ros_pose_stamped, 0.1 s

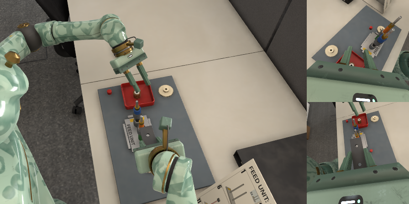R 473 -97 197, 23 67 -71, 95 -33 0, 35. L 596 130 124, 8 -71 -70, -99 -11 -1, 35. Camera 264 -371 866, 35 46 -81, 82 -57 3
right_pose: {position: {x: 0.4732, y: -0.0972, z: 0.1973}, orientation: {x: -0.752, y: -0.536, z: -0.313, w: 0.222}}
right_gripper: {position: 0.0349}
left_pose: {position: {x: 0.5964, y: 0.1301, z: 0.1243}, orientation: {x: 0.686, y: -0.617, z: 0.289, w: 0.256}}
left_gripper: {position: 0.0350}

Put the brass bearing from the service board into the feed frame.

right_pose: {position: {x: 0.4771, y: -0.0878, z: 0.1962}, orientation: {x: -0.752, y: -0.536, z: -0.313, w: 0.222}}
right_gripper: {position: 0.0000}
left_pose: {position: {x: 0.6419, y: 0.1444, z: 0.1055}, orientation: {x: 0.686, y: -0.617, z: 0.289, w: 0.254}}
